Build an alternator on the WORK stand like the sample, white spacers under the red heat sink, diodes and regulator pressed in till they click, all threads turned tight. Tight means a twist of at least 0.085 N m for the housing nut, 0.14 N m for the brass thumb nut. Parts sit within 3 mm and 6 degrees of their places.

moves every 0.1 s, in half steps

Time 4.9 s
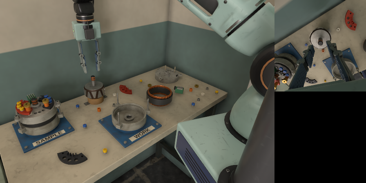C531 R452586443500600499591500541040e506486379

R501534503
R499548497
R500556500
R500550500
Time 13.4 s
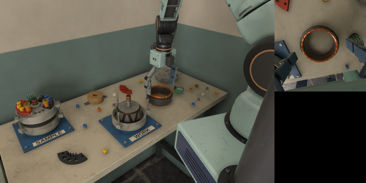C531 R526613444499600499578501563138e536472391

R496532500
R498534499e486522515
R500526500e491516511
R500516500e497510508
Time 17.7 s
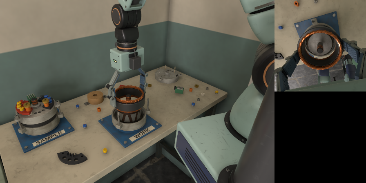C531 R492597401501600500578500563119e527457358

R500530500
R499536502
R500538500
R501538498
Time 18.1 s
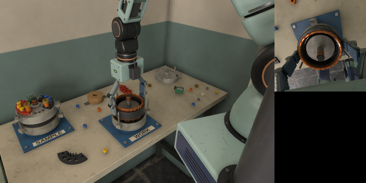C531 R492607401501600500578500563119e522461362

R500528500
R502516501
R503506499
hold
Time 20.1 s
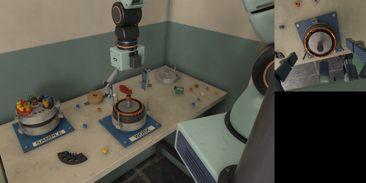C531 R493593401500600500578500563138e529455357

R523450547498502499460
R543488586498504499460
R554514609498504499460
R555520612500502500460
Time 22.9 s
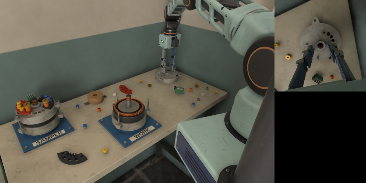C531 R541613499500600499584501554044e547512418

R499514502
hold
R500500500
R500498500500502500460
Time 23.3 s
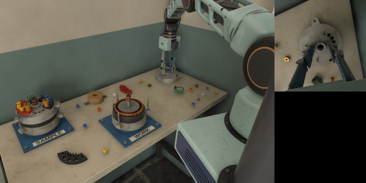C531 R541615499500600499584501554044e547513418

R500500500500502500460
R500500500500500500460
R500500500500498500465
hold
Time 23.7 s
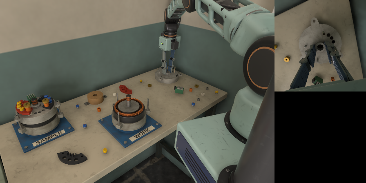C531 R541615499500600499584501554029e547513418

hold
hold
hold
R500490500
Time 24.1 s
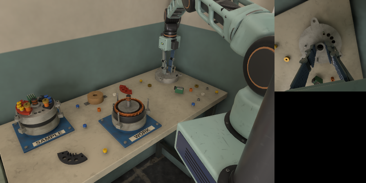C531 R541615499500600499584501554029e547513418

R498478496500502500500
R492464483500510500500
R483456463500520500500
R468452438500532500500e458412455
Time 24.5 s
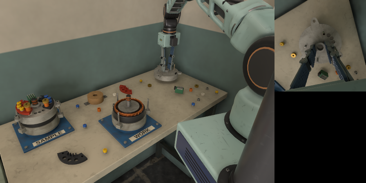C531 R538608494499600500589501545029e545504415

R459456418500544500500
R454460408500550500500
R455462406498552499500
R454462403497552501500
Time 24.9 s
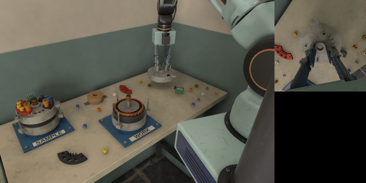C531 R528600475500600501600500509029e535485401

R453462405497552501500
R453460405497552501500
R454462408498550499500
R455462406498550499500
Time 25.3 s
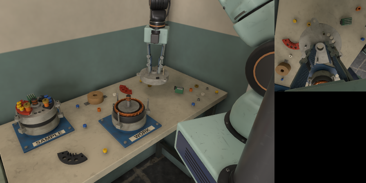C531 R519592454500600501596500470029e528471385

R453462405497552501500
R452462407497552501500
R452462407497552501500
R453462405498552499500e489468415
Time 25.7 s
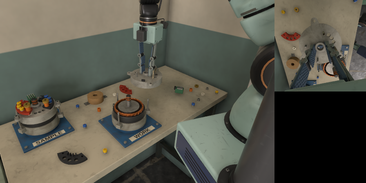C531 R508584434500600500577500436029e524462367

R453464405498552499500e494472416
R452470404497552501500e502474421
R453474405497550501500
R454480408499550502500
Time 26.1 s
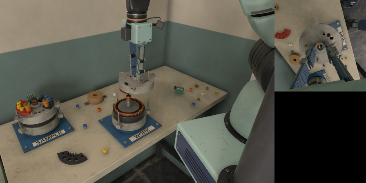C531 R498578413500600500547500412029e525456349

R455490413500546500500
R469514436498532499500
R483536466498516499500
R493538489
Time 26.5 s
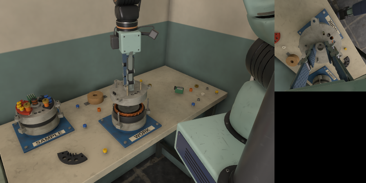C531 R493583402501600500528500404029e524455341

R499526497499502502500
R500510500
hold
hold
hold
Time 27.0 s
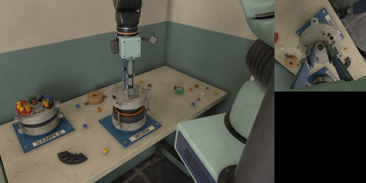C531 R493585401500600500528500404029e522456342

R502510501
R502524501501500498500
R502538501
R500542500
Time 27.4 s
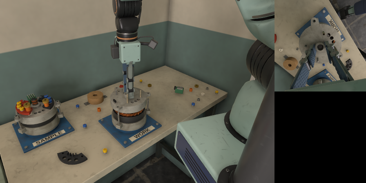C531 R493590402501600500528500404029e518459343

R503536499
R501524498
R501512498
R500502500
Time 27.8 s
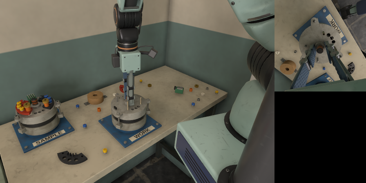C531 R493596402501600500528500404029e515461346

hold
hold
R500498500
R500500500500500500510
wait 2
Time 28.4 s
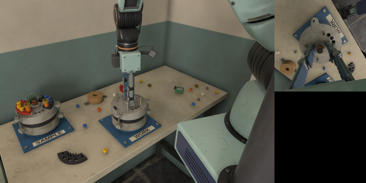C531 R493596402501600500528500404040e515461346

hold
hold
hold
R500486500
R500468500
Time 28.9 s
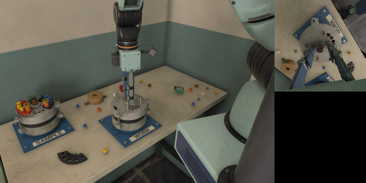C531 R493594402501600500528500404039e516461345

R499446502
R494436510500494500486
R476464542500468500500
R459502573500442500500
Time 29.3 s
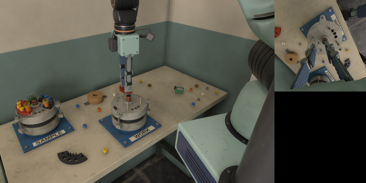C531 R489585407500600501543501410025e520457344

R451532590499428497500e448550572
R451546590501422498500e450560577
R457564577500420500500
R464580565499422502500
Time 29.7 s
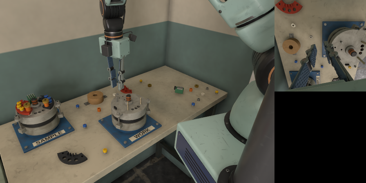C531 R479597425502600499585498448025e510470361

R470586552501426503500
R475582541502434501500
R482562529502450501500
R488540519501468503500
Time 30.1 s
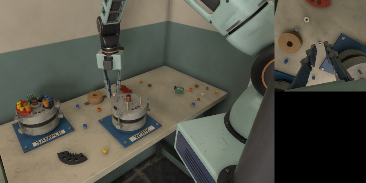C531 R475612433501600499599499488025e506482374

R495518508501484503500
R499506502502496501500
hold
hold
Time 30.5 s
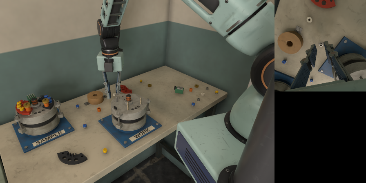C531 R474613433501600500600499492025e506484376

R501508498500498500500
R500518496500496500500
R501530491500494500500
R499536490500492500500
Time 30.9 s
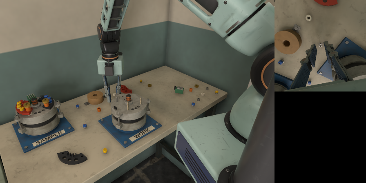C531 R474618432501600500600499495025e505485377

R500532493
R499522497
R500510500
hold
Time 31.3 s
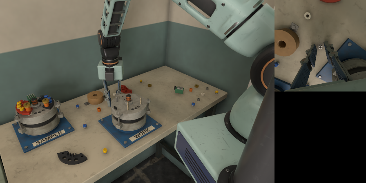C531 R474622431501600500600499497025e504488378

hold
R500500500500500500475
hold
hold
hold
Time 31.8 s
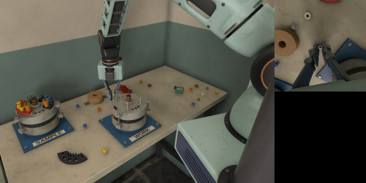C531 R474622431501600500600499497011e504488378

hold
hold
hold
hold
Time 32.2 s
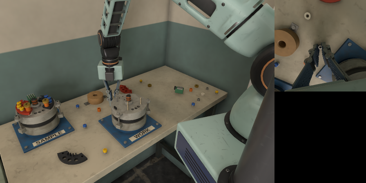C531 R474622431501600500600499497010e504488378

R501484498
R501470498500496500500
R499466497500476500500
R500472496500452500500
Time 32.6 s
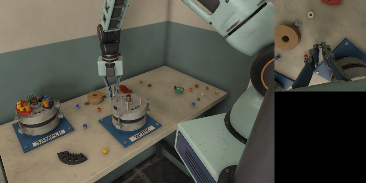C531 R474617431500600500600500509010e506484377

R502474497500432500500
R503476495498418499500
R501478494498414499500
R501478494500412500500
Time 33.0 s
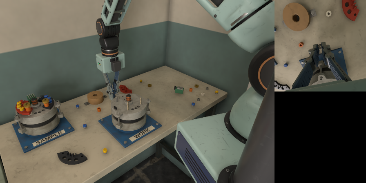C531 R475611429500600500577500564010e512479379

R504476493500412500500e526480507
R504476493500412500500
R503478492498412499500
R503478492498412499500
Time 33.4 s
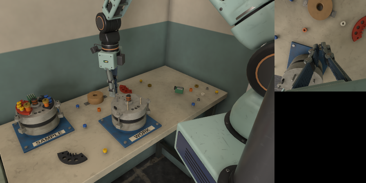C531 R475606428500600500521500598010e518475381

R501478494498412499500
R501478494500414500500
R501478494500412500500
R504478493500412500500
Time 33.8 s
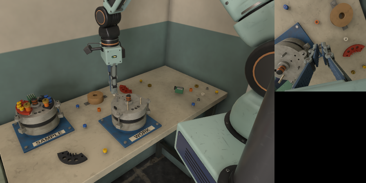C531 R476601426500600500457500590010e525472383

R505478492500412500500
R503476492498412499500
R503478492498412499500
R504480490500412500500
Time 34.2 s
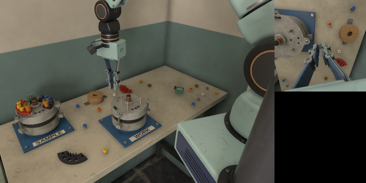C531 R476596425500600499411500545010e532470385

R506480487499412502500
R504482486500412500500e524490503
R505486484498414499500e521492504
R507488481498412499500
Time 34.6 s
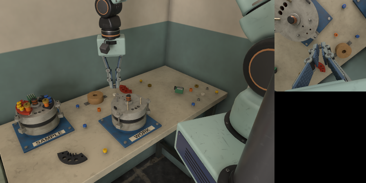C531 R477592421500600499402500481010e537468386

R510490480500412500500
R508492479500412500500
R507496478500412500500
R508500479498416499500
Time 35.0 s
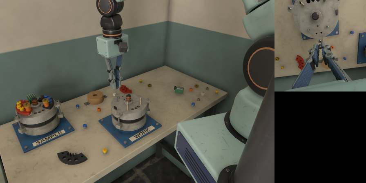C531 R479591417500600500434499425010e543467388

R508508484498446499500e522510518
R505516489500476500500e514512518
R501514494499492502500
hold
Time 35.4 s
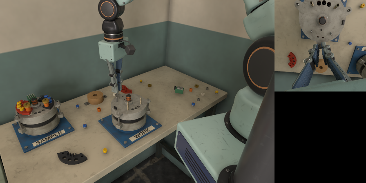C531 R480593415499600499449499414010e546468391

R500500500500500500500
hold
R500502500
R501506503
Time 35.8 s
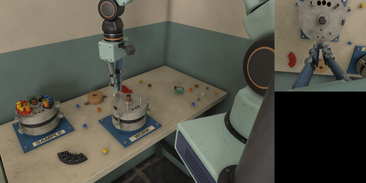C531 R480593415499600499449499414010e546468391

R502512504501502498500e502510513
R502512501e504514517
R500510500500506500500e504510512
R500504500500536500500
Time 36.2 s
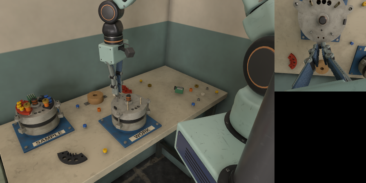C531 R480595415500600499445499417010e547471394

R500504500500572500500
R500504500500598500500
R500504500500610500500
R500504500502614501500
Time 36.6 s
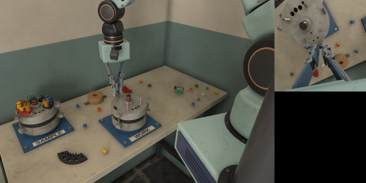C531 R480595415500600499403500474010e543468390

R500504500502614501500
R500502500500614500500
R500502500500614500500
R500502500501614498500
